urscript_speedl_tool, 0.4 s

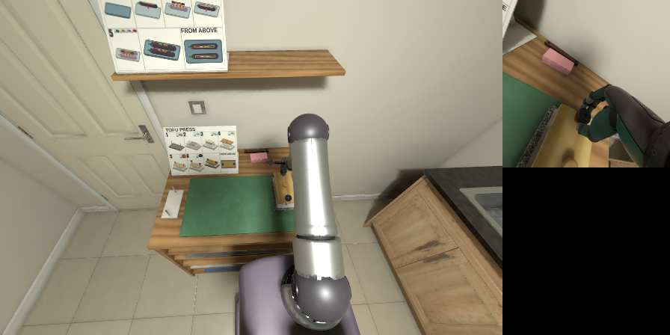R 183 816 641, 0 100 0, 5 0 100, 25, tips 15 27 124, 24 67 126, 6 67 125, -10 40 64, -21 39 57. Base. Camera 934, 0 77 63, 100 0 0

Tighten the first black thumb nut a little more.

speedl(in_tool([0.001, 0.000, 0.001, 0.00, -0.01, 1.71]), a=5)
rq_move(229)
set_thumb([0.000, 0.001, 0.000])
set_index([0.000, 0.000, 0.000])
set_middle([0.000, 0.000, 0.000])
set_ring([0.000, 0.000, -0.008])
set_little([0.000, 0.000, -0.006])
set_base([0.000, 0.000, 0.000])
